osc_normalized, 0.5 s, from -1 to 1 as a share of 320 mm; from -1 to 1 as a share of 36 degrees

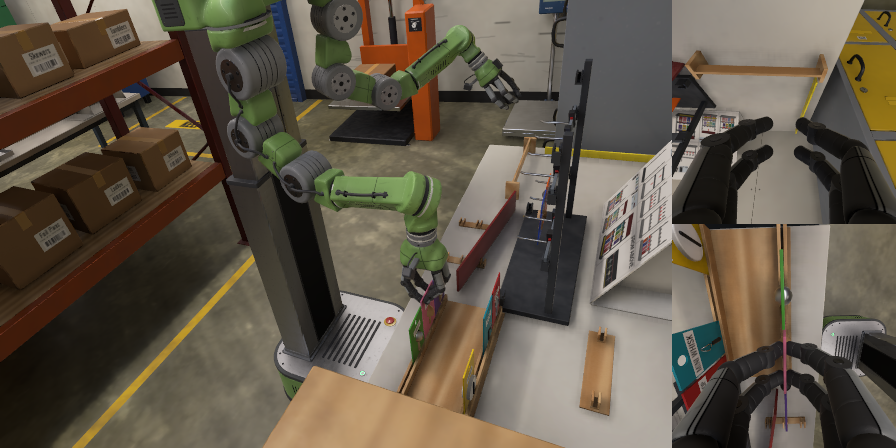R 473 -289 128, 0 0 -100, -100 0 0, 0, tips 19 -5 146, 18 7 146, -18 7 146, -18 -5 145. L 483 531 229, 64 0 -77, 0 100 0, 24, tips 19 20 147, 18 -20 147, -18 -20 147, -18 20 147. Base. Camera 761 -995 863, -47 68 -56, 87 46 -17

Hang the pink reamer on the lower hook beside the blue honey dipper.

[0.136, 0.083, 0.137, -0.001, -0.052, 0.000, 1.00, 0.000, 0.000, 0.000, 0.000, 0.000, 0.000, 0.000, 0.000, 0.000, 0.000, 0.000, 0.000, 0.000, 0.000, 0.000, 0.000, 0.000, 0.000, 0.61, 0.000, 0.000, 0.000, 0.000, 0.000, 0.000, 0.000, 0.000, 0.000, 0.000, 0.000, 0.000, 0.000, 0.000, 0.000]
